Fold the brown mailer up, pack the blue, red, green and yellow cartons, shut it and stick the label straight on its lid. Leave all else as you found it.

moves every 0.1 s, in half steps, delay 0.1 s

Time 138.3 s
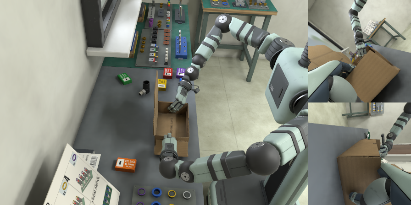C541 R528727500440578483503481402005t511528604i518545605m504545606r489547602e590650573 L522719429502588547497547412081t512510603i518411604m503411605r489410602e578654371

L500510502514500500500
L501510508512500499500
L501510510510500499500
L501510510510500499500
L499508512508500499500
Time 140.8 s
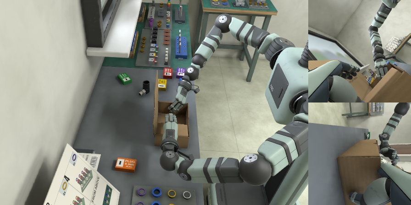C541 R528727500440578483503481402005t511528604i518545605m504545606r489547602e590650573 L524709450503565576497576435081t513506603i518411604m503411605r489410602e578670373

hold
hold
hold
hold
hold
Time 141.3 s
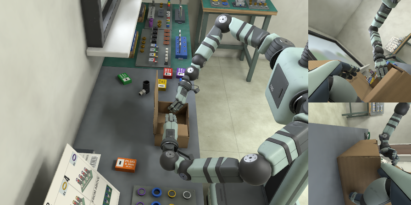C541 R528727500440578483503481402005t511528604i518545605m504545606r489547602e590650573 L524709451503565576497576435081t513507603i518411604m503411605r489410602e578670373

hold
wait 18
L500502502498498500500t500493502i500503501m500504500r500504500
L500506502496496500500t500494502i500507501m500507500r500507500
L502508502496496500500i500510501m500510500r500510500
L502508502496498500500t500497500i500511500m500511500r500510500
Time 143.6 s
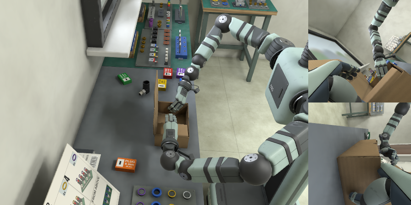C541 R528727500440578483503481402005t511528604i518545605m504545606r489547602e590650573 L524710450502566575498575434079t513505604i518414605m503414605r489414602e578669373

L500506502494500499500t500498500i500510500m500511500r500511500
L500508502490500499500t500495501i500501500m501500500r500505500
L500508502488500501500t501492501i500499500m500498500
L500508502490500501500t501488501i500502500m501500500
L500508502490500501500m500503500r500503500e500490498
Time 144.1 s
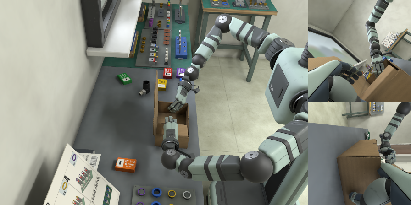C541 R528727500440578483503481402005t511528604i518545605m504545606r489547602e590650573 L524712450501571570499570429065t512501605i518424605m504423605r489425602e578666373

L500508502488500499500
L500506504486500500500
L499508506484500500500t500494500i500502500m500502500r500503500
L501508506482500500500t500494500i500503500m500502500r500503500
L501508506480500500500m500503500r500503500
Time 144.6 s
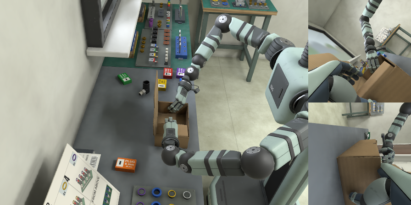C541 R528727500440578483503481402005t511528604i518545605m504545606r489547602e590650573 L524714450501579561499561421055t512494605i518428605m504426605r489428602e577660373

L501508508474502501500t501494500i500503500m500503500r500503500
L499510512466500500500i500503500m500503500r500503500
L500510514462500500500t501494500i500503500m500503500r500503500
L501512512462500502500t500502500i500498500m499500500r500497500
L501514512462500502500m500499500
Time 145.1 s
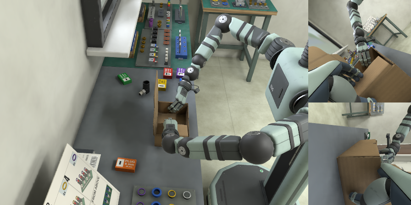C541 R528727500440578483503481402005t511528604i518545605m504545606r489547602e590650573 L524716450501592539499539408047t512490605i518432605m504430605r490433602e574648378

L501514512462500500500t500502499m500499500
L501514510462500500500t501501499
L499516506464500500500
L500510504478500501500t501499500
hold
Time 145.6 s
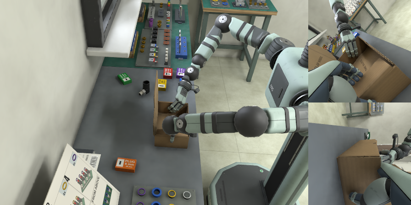C541 R528727500440578483503481402005t511528604i518545605m504545606r489547602e590650573 L524720452501600508499508400052t512494604i518429605m504429605r489429602e571636391

Lt500498500
Lt500497500
Lt500498500i500502500r500502500
L500504500498500502500i500505500r500505500
L500506498495500506500
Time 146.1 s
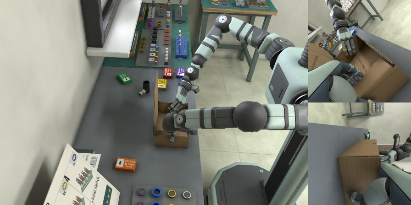C541 R528727500440578483503481402005t511528604i518545605m504545606r489547602e590650573 L524720452500600502499502400052t513494604i518429605m504429605r489429602e571635392

L500508496493500507500i500505500r500505500
L500508496493500505500t501483499i500506499m500504499
L500508496493500505500t502469495i500513498m500509499
L501508494493500507500t502475496i500510498m500507499
L500510496497500508500t501478495i500513498m500509499r500502500
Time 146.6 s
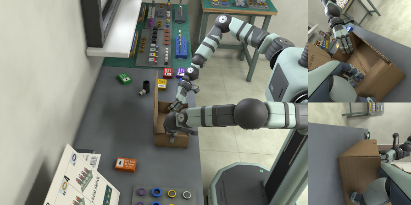C541 R528727500440578483503481402005t511528604i518545605m504545606r489547602e590650573 L524722450496600497499497400043t513489604i518435605m504431605r490435602e571633393

L502512500499500508500t501479494i499511498m500508499r500506500
L502512500499500508500t502479494i499511498m500508499r500508500
L502512502499502510500t502478493i499510497m500506499r500507500
L502514500501502510500t503477492i500511496m500505499r500506500
L502516500503502508500t503477492i500512496m500505499
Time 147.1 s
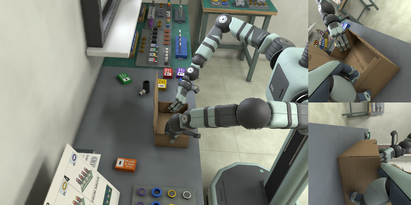C541 R528727500440578483503481402005t510528604i518544605m504545606r489547602e590650573 L524723448487599494500494400017t512475603i517447604m504445603r490443602e572632392

L502518498505500507500t503476491i500514496m500505499r500503500
L502522496505500507500t504475490i500514495m500505499r500502500
L500524496505502507500i500514495
L500524496505502507500t504475489i499515494m500505498r500502499
L502524496505502507500t504474488i499514495m500504499
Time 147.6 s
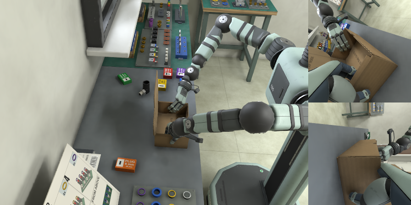C541 R528727500440578483503481402005t511528604i518545605m504545606r489547602e590650573 L524724447478598498499498400011t512472602i518449604m504448603r489447603e573633389

L502524496504500504500
L500524498502500502500t505474488i500514495m500504499r501505498
hold
Lt505474487i500515494m500504498
hold
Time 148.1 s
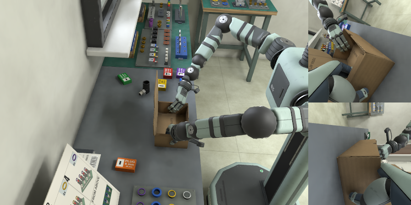C541 R528727500440578483503481402005t511528604i518544605m504545606r489547602e589650573 L524725446473596502499501400006t511469601i517450603m503449603r490448602e574634386

Lt506473485i500515493m501505498
Lt506474487i499514494m501504499r500504499
L502520502504502504500t504481492i498510497m500501500r500503499
L504520500508506515500t503487495i498506498m500499500r500502500e505524474
L504518500512506519500t503491497i499504499m500498500
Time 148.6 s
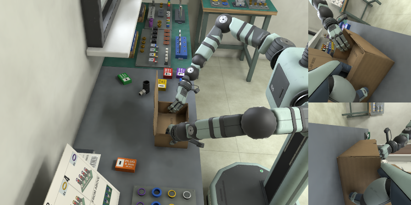C541 R528727500440578483503481402005t511528604i518545605m504545606r489547602e590650573 L524726446472596503498502400005t512468601i518451603m504450603r490449602e574634385

L502518500512506521500t503493498i500503499
L502516500512506521500t503495499i500502499m500498501r500501500
L502512500514506522500t502496499
L502510498513506524500i500502500
L500510498513506524500t502493499i500504500m500502501r500502499
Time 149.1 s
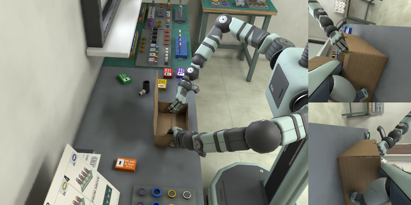C541 R528727500440578483503481402005t511528604i518544605m504545606r489547602e590650573 L524727446454587515491512401009t512470602i517450603m504447604r490449602e577640377

L500514498512504519500t502494499m500502500
L500520498509504513500
L500528498t500494499r500501500
L500536498t501494499i500503499
L500542498
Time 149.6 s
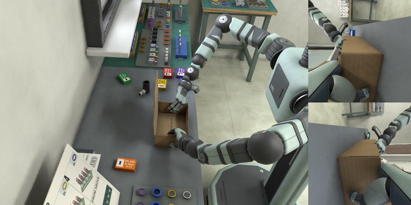C541 R528727500440578483503481402005t511528604i518545605m504545606r489547602e589650573 L523727446443578524486520403009t513471603i517450604m504448604r490449602e578645373

L500548498r500502499
L500546496
Lt502493498m500499500
hold
hold
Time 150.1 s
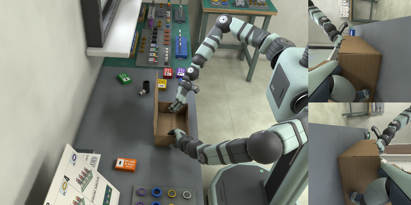C541 R528727500440578483503481402005t510528604i518545605m504545606r489547602e589650572 L523728447443579524486520403009t511472603i517453604m504448604r490451601e577646374

hold
hold
hold
hold
R501520506t502507499i500496499m500497499r500499499 L501532494t502494498i500499500r500499500
